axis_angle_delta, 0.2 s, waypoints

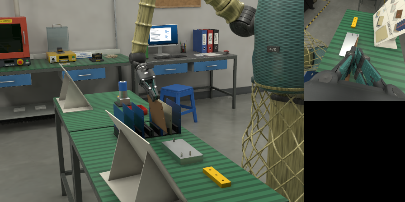R 566 -407 1042, 22 68 -70, 88 -45 -17, 2. Base. Camera 1854 772 1468, -71 -66 -25, -68 74 -2

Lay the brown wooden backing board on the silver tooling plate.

position: 2.8 4.5 -0.3; rotation: 0.50 0.86 -0.05 5.1; gripper: 0.0
base: 0.0 0.0 0.0
